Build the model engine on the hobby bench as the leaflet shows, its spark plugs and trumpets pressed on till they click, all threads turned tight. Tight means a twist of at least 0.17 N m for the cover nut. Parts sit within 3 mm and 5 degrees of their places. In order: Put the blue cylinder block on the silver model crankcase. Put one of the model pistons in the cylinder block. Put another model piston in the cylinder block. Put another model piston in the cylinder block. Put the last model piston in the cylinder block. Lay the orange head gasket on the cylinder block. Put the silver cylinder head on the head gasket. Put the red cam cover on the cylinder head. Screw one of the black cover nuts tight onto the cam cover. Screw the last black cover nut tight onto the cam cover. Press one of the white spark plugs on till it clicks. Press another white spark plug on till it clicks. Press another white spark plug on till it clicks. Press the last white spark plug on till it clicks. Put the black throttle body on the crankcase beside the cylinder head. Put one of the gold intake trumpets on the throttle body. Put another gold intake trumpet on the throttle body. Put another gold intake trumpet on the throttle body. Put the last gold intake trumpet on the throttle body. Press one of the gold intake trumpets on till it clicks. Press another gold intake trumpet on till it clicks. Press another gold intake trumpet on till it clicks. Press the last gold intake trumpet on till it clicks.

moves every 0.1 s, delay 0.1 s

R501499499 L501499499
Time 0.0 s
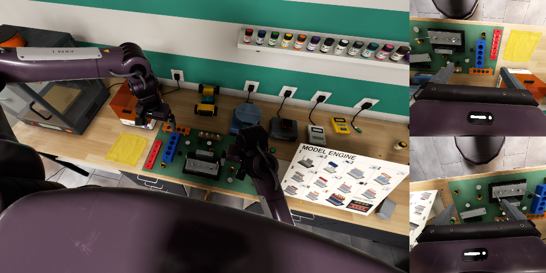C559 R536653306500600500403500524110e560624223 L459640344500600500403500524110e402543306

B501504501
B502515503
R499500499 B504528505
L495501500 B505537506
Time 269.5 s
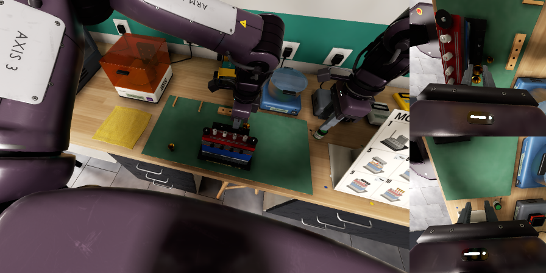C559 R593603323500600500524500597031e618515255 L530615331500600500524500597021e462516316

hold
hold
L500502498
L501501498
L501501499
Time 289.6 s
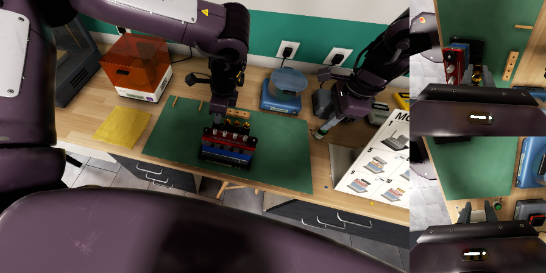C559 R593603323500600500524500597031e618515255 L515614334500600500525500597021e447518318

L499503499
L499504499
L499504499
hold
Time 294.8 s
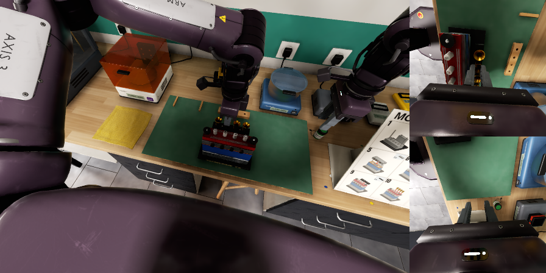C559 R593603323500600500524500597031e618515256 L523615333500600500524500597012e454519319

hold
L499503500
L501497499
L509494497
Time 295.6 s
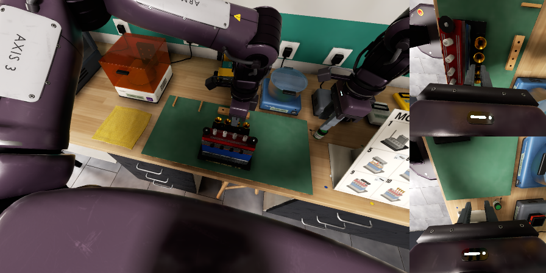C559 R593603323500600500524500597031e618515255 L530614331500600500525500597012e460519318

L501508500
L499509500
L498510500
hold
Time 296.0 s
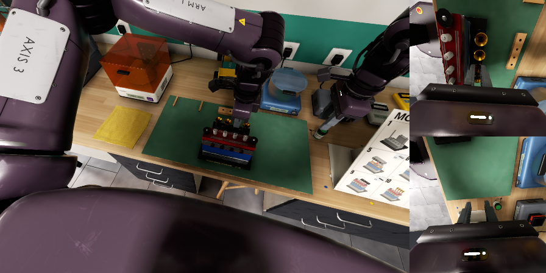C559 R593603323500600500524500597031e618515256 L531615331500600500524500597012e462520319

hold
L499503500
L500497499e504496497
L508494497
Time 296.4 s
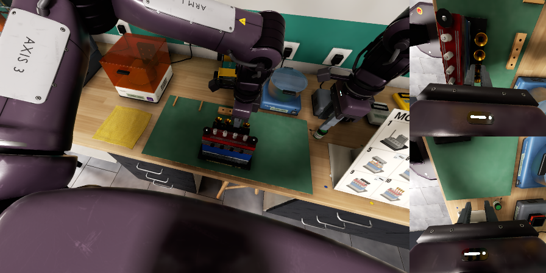C559 R593603323500600500524500597031e618515255 L531614331500600500524500597012e462519318

L516494494
L517498494
L512504495
L506507498
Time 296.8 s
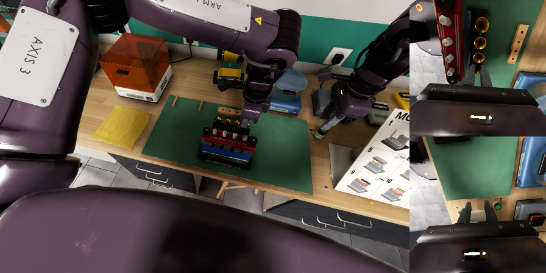C559 R593603323500600500524500597031e618514255 L538614329500600500525500597012e468520317

L501508500
L499508500
L498510500
hold
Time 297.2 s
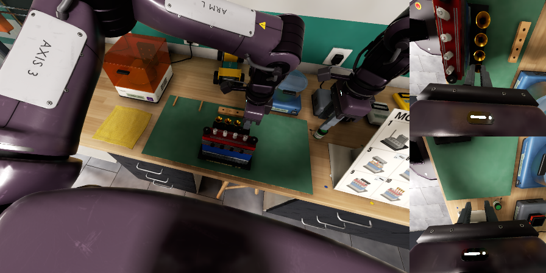C559 R593603323500600500524500597031e618515255 L539615329500600500524500597012e469520318

hold
hold
hold
L498503500
L498496500
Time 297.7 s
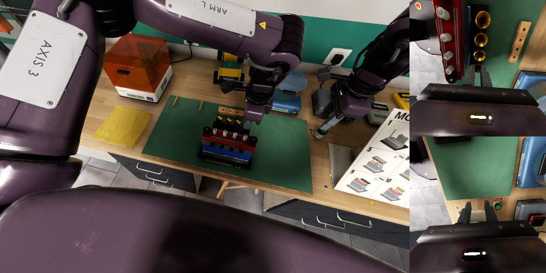C559 R593603323500600500524500597031e618515256 L539615329500600500524500597012e469520317

L498487500
L495479499501500500518
L485478499
L473482501500500500500
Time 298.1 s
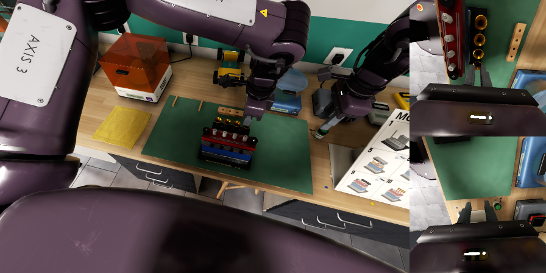C559 R593603323500600500524500597031e618514254 L536608329500600501524499597012e465516316

L459490504e463491502
L448497506e455493501
L444499506
L443499505
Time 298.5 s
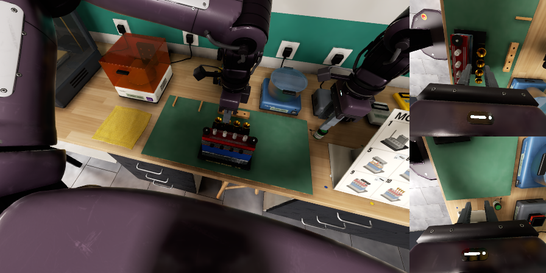C559 R593603323500600500524500597031e618515255 L516605331500600500524500597030e445514316

L444500504
L444500504e453502489
L444499505e454502485
L444499506e455505483
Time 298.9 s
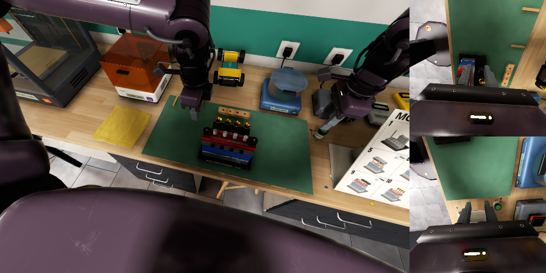C559 R593603323500600500524500597031e618515255 L491605334500600500525500597030e423514311

L446500505e458507482
L450500504e463509482
L462500503e475508486
L476500502e486505491
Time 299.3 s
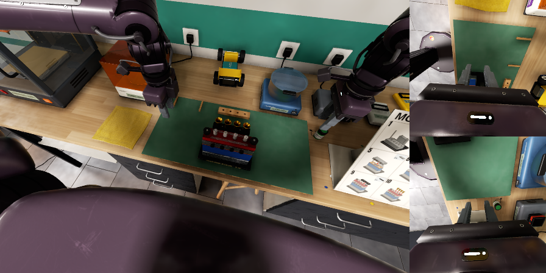C559 R593603323500600500524500597031e619515255 L471605336501600500525500597030e407518303

L489499500
hold
hold
L500500499
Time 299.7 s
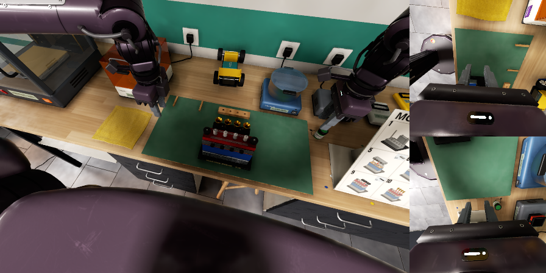C559 R593603323500600500524500597031e618515255 L468605336500600500525500597030e404519301

hold
hold
hold
hold
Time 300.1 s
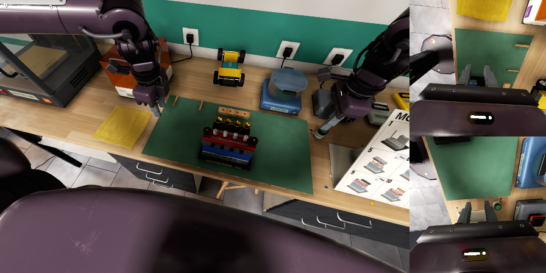C559 R593603323500600500524500597031e618515255 L468605336500600500525500597030e405519301

hold
hold
hold
hold
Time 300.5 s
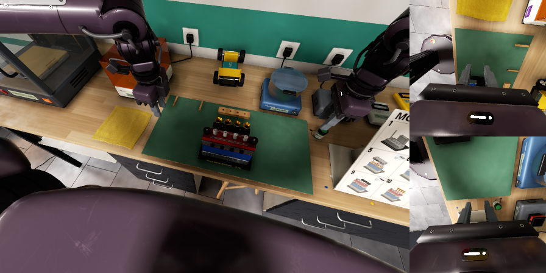C559 R593603323500600500524500597031e618515255 L468605336500600500525500597030e405519301

done
